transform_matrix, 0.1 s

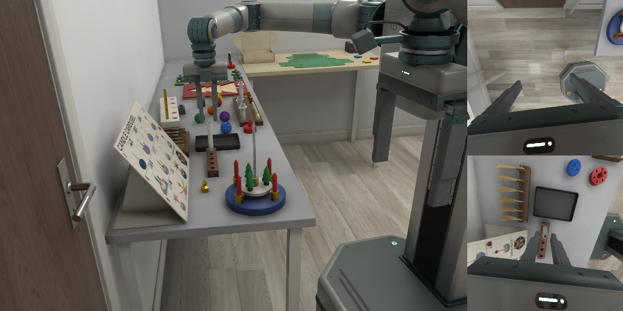R 599 -265 134, 0 0 -100, -99 15 0, 29. L 414 441 260, 0 0 -100, 0 -100 0, 128. Base. Camera 766 892 541, -18 -89 -42, -97 22 -4
right matrix: -0.149 -0.989 0.001 0.599 -0.989 0.149 -0.002 -0.265 0.002 -0.001 -1.000 0.134; gripper: 0.029
left matrix: 1.000 0.000 -0.002 0.414 0.000 -1.000 -0.001 0.441 -0.002 0.001 -1.000 0.260; gripper: 0.128
base: 0.000 0.000 0.000

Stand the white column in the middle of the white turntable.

right matrix: -0.150 -0.989 0.001 0.599 -0.989 0.150 -0.002 -0.264 0.002 -0.001 -1.000 0.115
left matrix: 1.000 0.000 -0.001 0.414 0.000 -1.000 0.000 0.441 -0.001 0.000 -1.000 0.260
